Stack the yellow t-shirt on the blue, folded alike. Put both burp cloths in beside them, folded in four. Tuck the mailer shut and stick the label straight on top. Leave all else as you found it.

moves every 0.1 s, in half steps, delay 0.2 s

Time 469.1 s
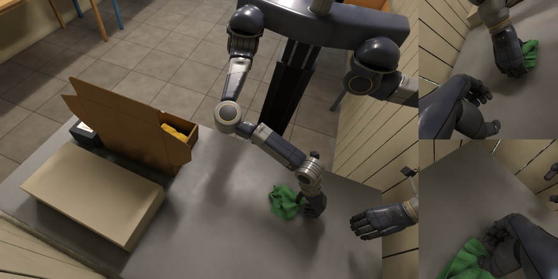C554 R598709325481598508590521461025t515527624i521567625m504567625r487567622l472569609e521645373 L631685300500600500599500514040t515481624i521426626m504426626r488425622l473423609e698620364

R511498497495500493500
R511500497497500495500
R510498498498500493500
R510496498497500492500
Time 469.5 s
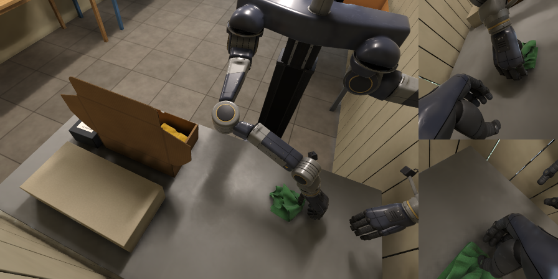C554 R601709323487599505591514460025t515527624i521567625m504567625r487567622l472569609e520645374 L631685300500600500599500514040t515481624i521426626m504426626r488425622l473423609e698620364

R508496497495500493500
hold
hold
R500500503
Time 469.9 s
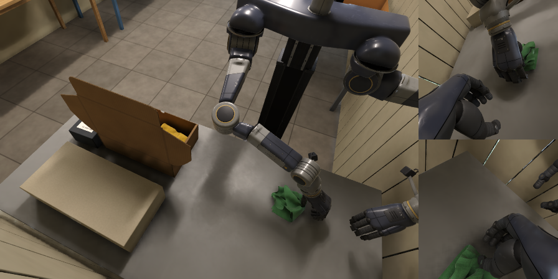C554 R603709322491600503591509460025t515527624i521567625m504567625r487567622l472569609e520646374 L631685300500600500599500514040t515481624i521426626m504426626r488425622l473423609e698620364

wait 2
R499464504498500496500t500497500i500503500m500502500r500503500l500503500
R493432505497502492500
R463434505497506492500i500502500m500502500
R433452509500510494500e432488519
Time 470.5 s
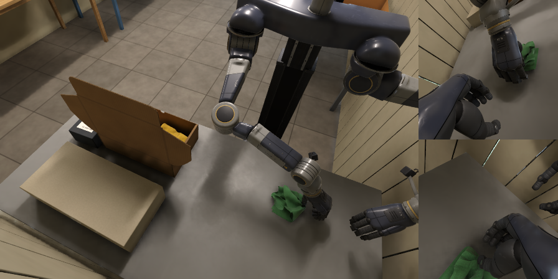C554 R603704322494600502591507460027t515526624i521568625m504568625r487569622l472570609e517645374 L631685300500600500599500514040t515481624i521426626m504426626r488425622l473423609e698620364

R420462511498512496500e425490527
R418464510498512496500e428492532
R418462510498512496500
R426464511500510497500
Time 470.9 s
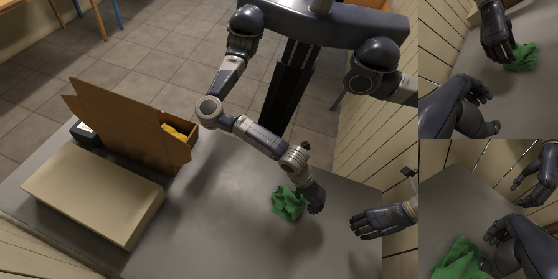C554 R587692324499600500588501452030t515524624i521569625m504569625r487570622l472572609e501643380 L631685300500600500599500514040t515481624i521426626m504426626r488425622l473423609e698620364

R455478508500506497500
R486492504500502500500
hold
hold
